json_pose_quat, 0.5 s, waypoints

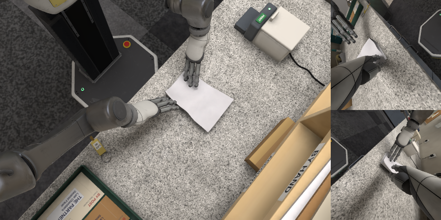R 472 -159 84, 26 -22 -94, 12 97 -20, 39, tips 30 105 101, 29 155 104, 5 165 110, -19 156 105. L 450 171 33, 29 43 -86, -22 90 37, 39, tips 30 -105 101, 29 -155 105, 4 -166 110, -19 -156 105. Camera 623 -233 953, -15 17 -97, 75 66 -1
{"right": {"position": [0.472, -0.159, 0.084], "rotation": [0.137, 0.045, 0.984, -0.108], "gripper": 0.039, "thumb": [0.030, 0.105, 0.101], "index": [0.029, 0.155, 0.104], "middle": [0.005, 0.165, 0.110], "ring": [-0.019, 0.156, 0.105]}, "left": {"position": [0.450, 0.171, 0.033], "rotation": [0.168, -0.079, 0.960, 0.209], "gripper": 0.039, "thumb": [0.030, -0.105, 0.101], "index": [0.029, -0.155, 0.105], "middle": [0.004, -0.166, 0.110], "ring": [-0.019, -0.156, 0.105]}}

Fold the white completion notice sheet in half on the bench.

{"right": {"index": [0.029, 0.154, 0.104]}, "left": {"position": [0.440, 0.163, 0.033], "rotation": [0.163, -0.102, 0.958, 0.211], "thumb": [0.030, -0.104, 0.101], "middle": [0.005, -0.166, 0.109]}}
